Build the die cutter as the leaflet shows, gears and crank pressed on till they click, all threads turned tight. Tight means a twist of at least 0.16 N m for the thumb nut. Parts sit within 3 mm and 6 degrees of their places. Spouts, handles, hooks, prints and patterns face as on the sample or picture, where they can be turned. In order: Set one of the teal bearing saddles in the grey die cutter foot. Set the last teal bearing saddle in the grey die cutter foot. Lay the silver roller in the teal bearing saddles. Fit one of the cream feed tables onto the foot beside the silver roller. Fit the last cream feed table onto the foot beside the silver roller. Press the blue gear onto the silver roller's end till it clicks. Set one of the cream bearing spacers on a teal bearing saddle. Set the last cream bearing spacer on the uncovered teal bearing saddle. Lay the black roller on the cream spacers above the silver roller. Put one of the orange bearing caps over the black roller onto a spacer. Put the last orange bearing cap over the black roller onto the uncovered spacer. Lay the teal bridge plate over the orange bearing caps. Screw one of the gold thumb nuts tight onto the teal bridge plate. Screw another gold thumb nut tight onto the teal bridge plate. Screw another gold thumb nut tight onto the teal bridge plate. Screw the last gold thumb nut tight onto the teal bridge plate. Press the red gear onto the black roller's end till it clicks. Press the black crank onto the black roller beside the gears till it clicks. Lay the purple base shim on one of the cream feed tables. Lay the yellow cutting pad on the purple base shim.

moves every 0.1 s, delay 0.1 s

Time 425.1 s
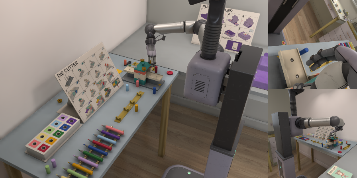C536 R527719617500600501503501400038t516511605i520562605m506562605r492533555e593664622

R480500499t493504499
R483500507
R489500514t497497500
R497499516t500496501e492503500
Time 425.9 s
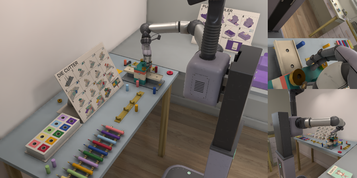C536 R520719619500600500504500400030t508519604i520562605m506562605r492534555e586664622

R519499490t508499500
R513499483t508504500
R504499480t506507500
R495499480t503509499
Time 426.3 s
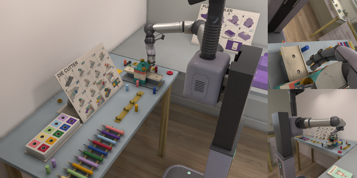C536 R526719619500600500504500400039t514510605i520562605m506562605r492534555e592664622

R488499485t499508499
R483499491t497507499
R482499500t495504500
R483500507t494501500
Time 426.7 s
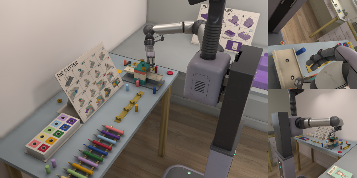C536 R525719614500600500503500400030t519519604i520562605m506562605r492534555e591664622

R490500514t494498500
R497500517t495496500
R506500517t497494501
R512500513t499493501
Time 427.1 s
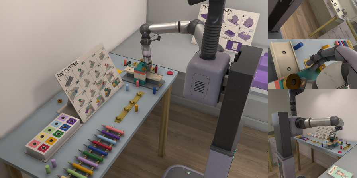C536 R520719616500600500504500400025t512524603i520562605m506562605r492534555e586664622

R517500506t501493501
R519500498t505494501
R518499490t508498501
R513499483t510503501
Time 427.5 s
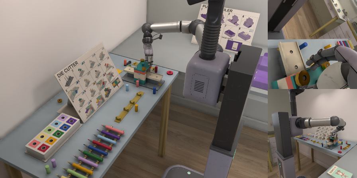C536 R523719620500600500504500400037t505512604i520562605m506562605r492534555e589664622

R504499479t508507500
R495499479t504509500
R487499484t501510499
R482499491t497509499
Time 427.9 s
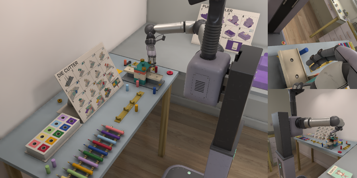C536 R526719616500600501503501400037t518512605i520562605m506562605r492534555e593664622

R481500500t495505499
R483500508t494502500
R489500514t494499500e485504500
R496500518t495496501
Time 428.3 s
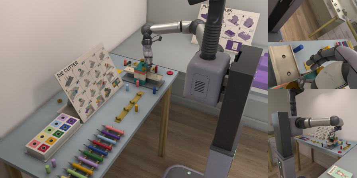C536 R521719614500600500504500400026t516523604i520562605m506562605r492534555e587663622

R505500519t497494501
R514500516t499493501
R520499507t500493501
R524499498t503495501
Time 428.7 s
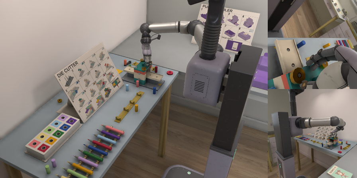C536 R521719620500600500504500400029t509520604i520562605m506562605r492534555e586664622

R521499487t505498501
R514499479t506501500
R502499475t504503500
R492499475t503505499
